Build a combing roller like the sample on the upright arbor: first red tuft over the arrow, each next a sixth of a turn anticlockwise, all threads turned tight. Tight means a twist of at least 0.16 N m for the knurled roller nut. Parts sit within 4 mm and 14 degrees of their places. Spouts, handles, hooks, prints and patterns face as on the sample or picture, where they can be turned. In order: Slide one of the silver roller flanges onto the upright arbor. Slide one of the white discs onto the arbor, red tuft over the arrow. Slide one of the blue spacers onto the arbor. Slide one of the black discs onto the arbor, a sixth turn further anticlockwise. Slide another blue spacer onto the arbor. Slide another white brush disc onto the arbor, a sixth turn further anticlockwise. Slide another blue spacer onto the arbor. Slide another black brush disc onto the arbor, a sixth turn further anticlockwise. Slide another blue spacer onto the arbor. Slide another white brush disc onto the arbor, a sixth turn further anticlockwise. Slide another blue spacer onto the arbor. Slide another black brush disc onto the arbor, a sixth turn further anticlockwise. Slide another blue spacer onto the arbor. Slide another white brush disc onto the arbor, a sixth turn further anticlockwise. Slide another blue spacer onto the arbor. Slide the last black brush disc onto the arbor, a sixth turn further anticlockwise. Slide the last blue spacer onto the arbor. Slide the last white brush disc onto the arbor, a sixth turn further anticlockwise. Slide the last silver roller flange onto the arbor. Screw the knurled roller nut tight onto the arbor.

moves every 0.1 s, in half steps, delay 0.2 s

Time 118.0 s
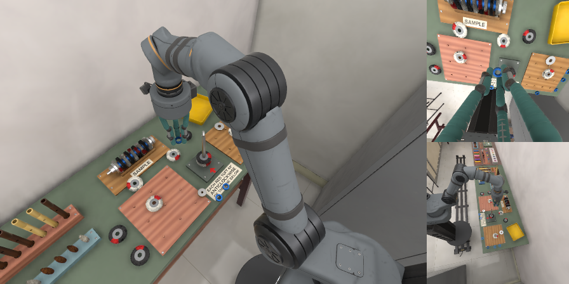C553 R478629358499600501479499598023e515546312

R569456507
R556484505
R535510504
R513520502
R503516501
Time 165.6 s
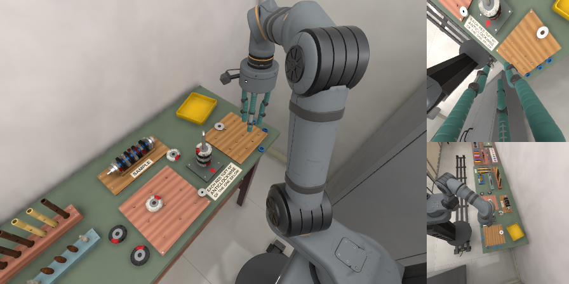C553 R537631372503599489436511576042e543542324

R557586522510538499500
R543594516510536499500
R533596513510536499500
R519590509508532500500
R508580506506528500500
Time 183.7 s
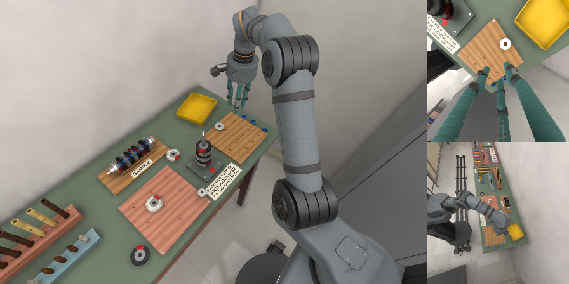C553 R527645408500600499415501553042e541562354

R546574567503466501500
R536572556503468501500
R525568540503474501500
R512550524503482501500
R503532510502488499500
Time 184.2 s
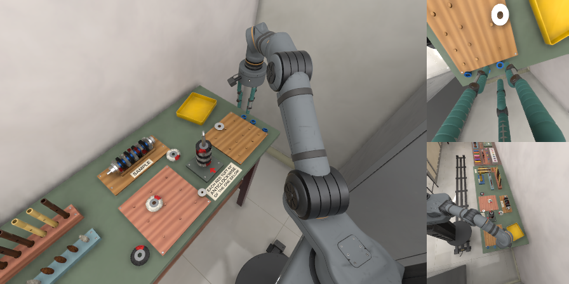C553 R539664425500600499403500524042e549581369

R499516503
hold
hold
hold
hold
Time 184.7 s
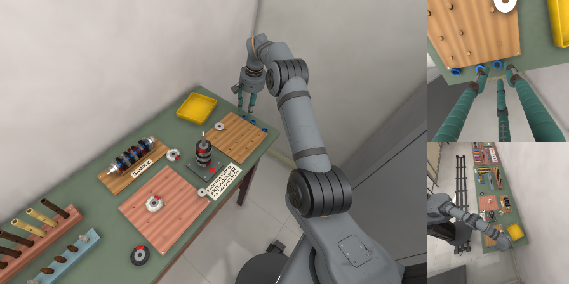C553 R540670427500600500401501517042e549584370

R500508500
R500516500
R500522500
R501522502
R500520500
R501514502
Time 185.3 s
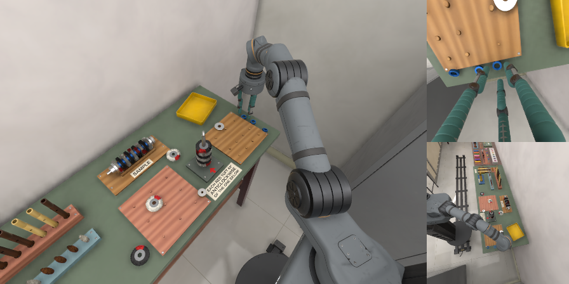C553 R540674427500600500402501517042e549586370

R500508500
R500504500
hold
hold
R500500500500500500485
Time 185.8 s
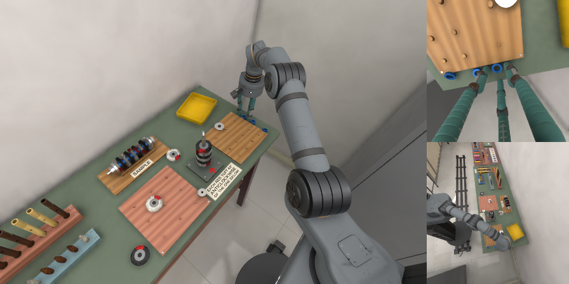C553 R540676427500600500402500517042e549587371

hold
hold
hold
R501500502500500500493
hold
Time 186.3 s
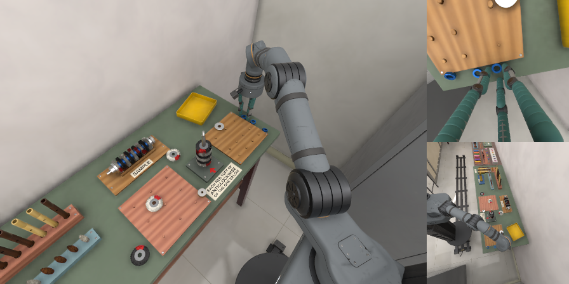C553 R540676427500600500402500517030e549587371

R500500500
hold
hold
R500482500
R496462495
R484440476
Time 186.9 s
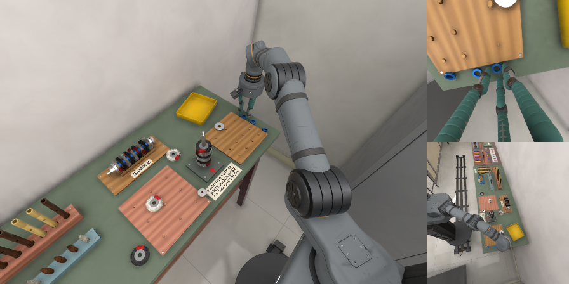C553 R540676427500600500402500517029e549586371

R469428453
R455424437
R452428427
R449432426
R449434424
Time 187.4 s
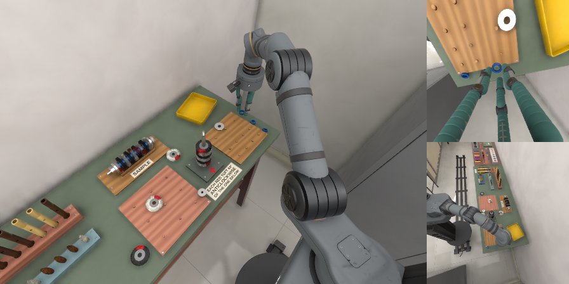C553 R533659417500600501402500517029e543567358

R446438423
R446440421
R446440421
R446440421e471462427
R445442419
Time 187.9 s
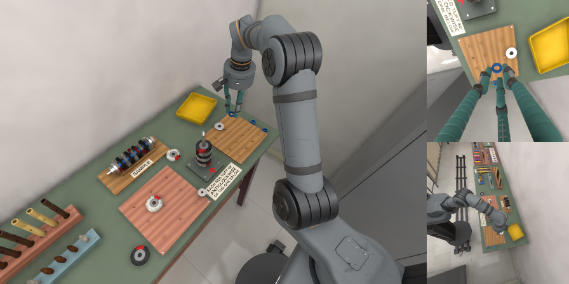C553 R519642396500600501402500517029e535551339

R443442419
R443444419
R446448421498500501500
R449460424
R457472436
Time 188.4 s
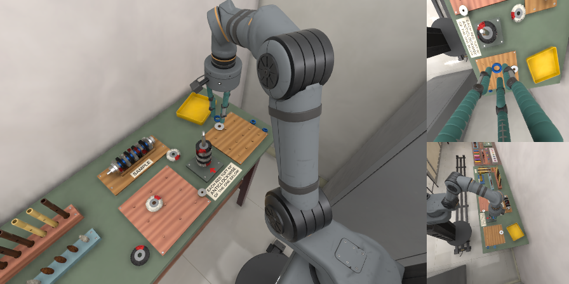C553 R505626375500600501402500517029e530543320

R470490457
R483504478
R493508492
hold
hold
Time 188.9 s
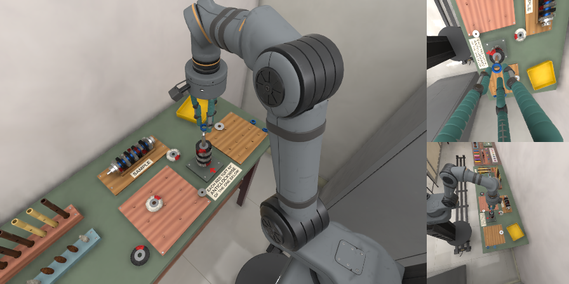C553 R496621363500600500402500517029e528541313

hold
hold
R498510501
R498520501497500499500
R500528500
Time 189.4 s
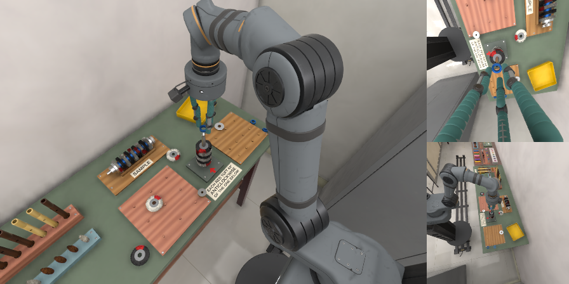C553 R496622362500600500402500517029e528541313

R500536500500500500500
R500540500
R500544500
R500554500
R500558500
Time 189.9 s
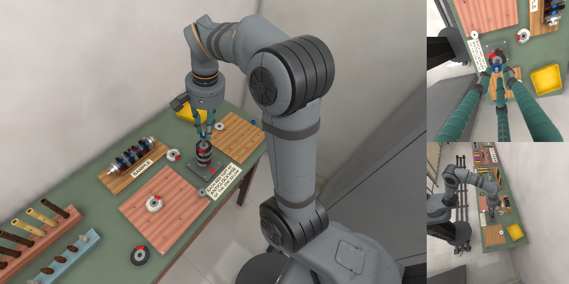C553 R496633362501600499402501517029e526542315

R500544500
R500528500500500500513
R500514500
hold
hold
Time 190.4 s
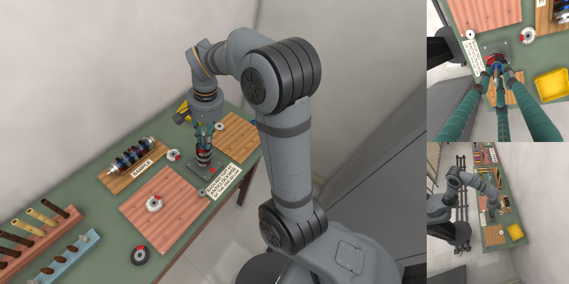C553 R496643362501600499402501517034e523544317

hold
hold
hold
R500486500500500500525
R500468500
R500446500500498500500
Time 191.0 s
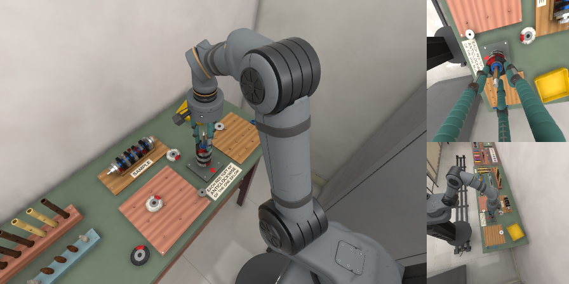C553 R496643362501600499402501517043e524544317

R494436502500496500500
R471450509500488500500
R446474515500480500500
R421502523500472500500
R410524526500470500500
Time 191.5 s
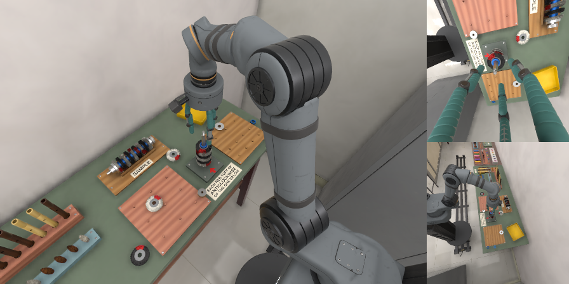C553 R492630363500600499401500511067e523544317

R412546526500468500500
R421562523501466502500
R437576520501466504500
R450588516501468504500
R466596511501468502500
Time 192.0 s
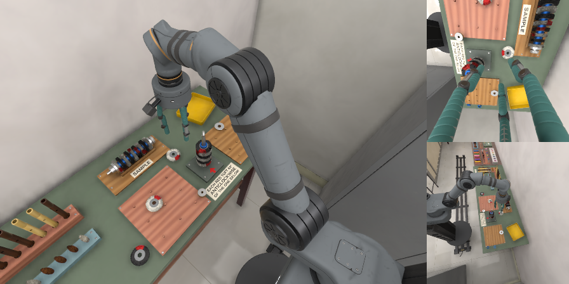C553 R470640369501600499402501482067e508557328

R477598507503468501500
R489588504503472503500
R496572501501478504500
R500550500501484502500
R500530500500490500500
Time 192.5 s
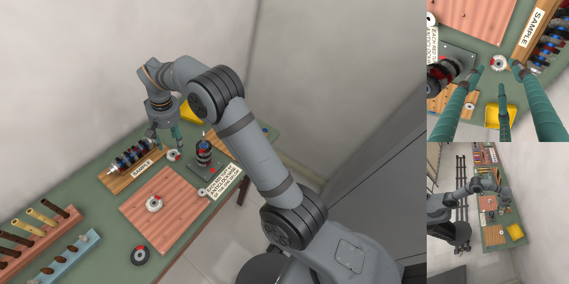C553 R464662371501600499410501457067e502566332

R498514501
hold
R500500500501500502500
hold
hold
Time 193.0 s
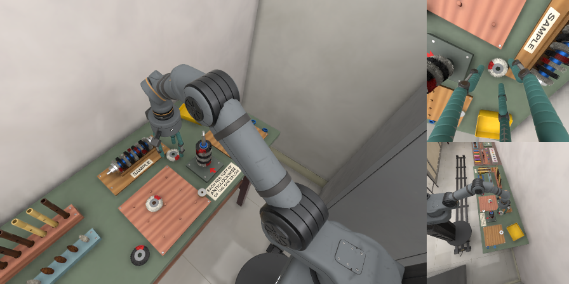C553 R464670371501600499413500450067e501569334

hold
R500508500
R502516499
R502522499
R500524500
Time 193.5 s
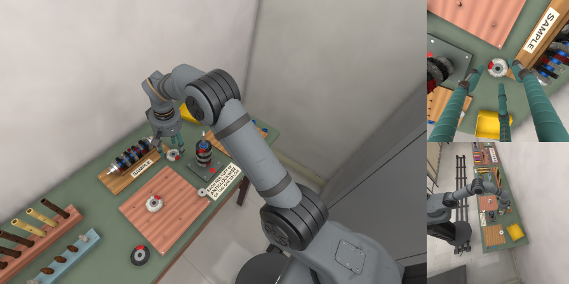C553 R464670371500600500413500450067e500570334

R500520500
R500514500500500500482
R500508500
R498504501
hold
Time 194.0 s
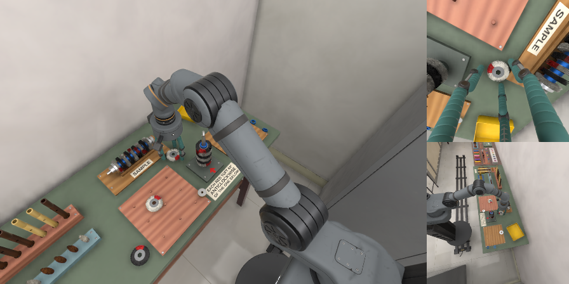C553 R464676371500600499413500450066e499572335

hold
R500500500500500500493
hold
hold
R502486499
